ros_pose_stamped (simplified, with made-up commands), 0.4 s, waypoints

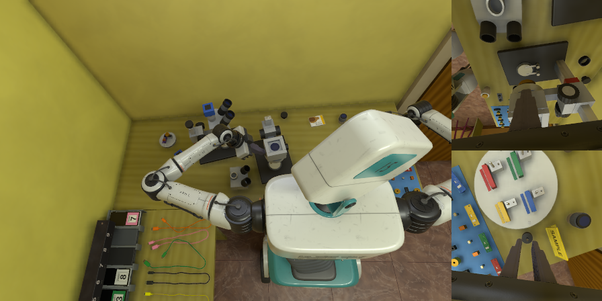R 457 -420 69, 0 0 -100, 87 -49 0, 22. L 388 174 187, 9 -53 -84, 98 19 -1, 0. Base. Camera -135 156 1240, 45 15 -88, 2 -99 -16
right_pose: {position: {x: 0.4573, y: -0.4198, z: 0.0694}, orientation: {x: -0.864, y: -0.503, z: 0.001, w: 0.002}}
right_gripper: {position: 0.0218}
left_pose: {position: {x: 0.3882, y: 0.1741, z: 0.1874}, orientation: {x: 0.612, y: 0.739, z: -0.182, w: 0.215}}
left_gripper: {position: 0.0000}
base: {forward: 0.0000, left: 0.0000, turn_left: 0.000}

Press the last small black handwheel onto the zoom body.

right_pose: {position: {x: 0.4584, y: -0.4186, z: 0.0299}, orientation: {x: -0.866, y: -0.499, z: -0.001, w: -0.002}}
left_pose: {position: {x: 0.3882, y: 0.1741, z: 0.1873}, orientation: {x: 0.612, y: 0.739, z: -0.182, w: 0.215}}
left_gripper: {position: 0.0004}
base: {forward: 0.0002, left: -0.0001, turn_left: -0.001}
